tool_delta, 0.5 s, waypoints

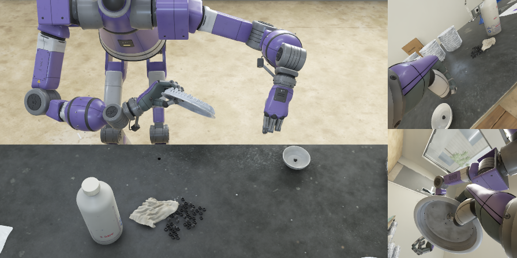R -35 889 888, 94 -15 -30, 24 -32 91, 0, tips 18 42 122, 21 56 125, 7 54 124, -12 52 121. L 217 878 741, -11 97 -20, 26 22 94, 0, tips 16 -42 120, 17 -51 121, 6 -43 71, -10 -41 64. Camera 1003, 0 76 65, 100 -1 0

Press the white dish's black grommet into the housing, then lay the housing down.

R497493490493513440500t500539474i497466478m498487492r500495498 L448509507485493477511t499514504i497486504m500500503r500500502
